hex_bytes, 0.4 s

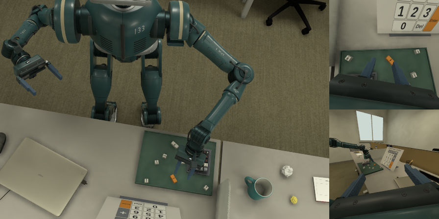R -350 1101 599, 74 7 -67, -64 -25 -73, 110. L 192 1296 315, -21 84 -49, -92 1 40, 46. Base. Camera 2117, 8 90 42, 100 -9 0

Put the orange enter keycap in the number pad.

80080080080080080000088F8C18865F6800B2F943800800800
